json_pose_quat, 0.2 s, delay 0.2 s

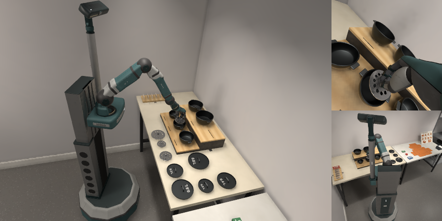R 582 262 127, 1 -1 -100, 90 44 0, 2, tips 16 37 124, 23 51 125, 6 57 126. Base. Camera 538 -1120 1151, -5 82 -57, 99 11 7
{"arm": {"position": [0.582, 0.262, 0.127], "rotation": [0.006, 0.529, 0.848, -0.001], "gripper": 0.002, "thumb": [0.016, 0.037, 0.124], "index": [0.023, 0.051, 0.125], "middle": [0.006, 0.057, 0.126]}, "base": [0.000, 0.000, 0.000]}

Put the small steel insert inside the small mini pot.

{"arm": {"position": [0.583, 0.263, 0.104], "rotation": [0.003, 0.529, 0.848, -0.003], "gripper": 0.000, "thumb": [0.015, 0.046, 0.121], "index": [0.023, 0.049, 0.124], "middle": [0.006, 0.049, 0.122]}}
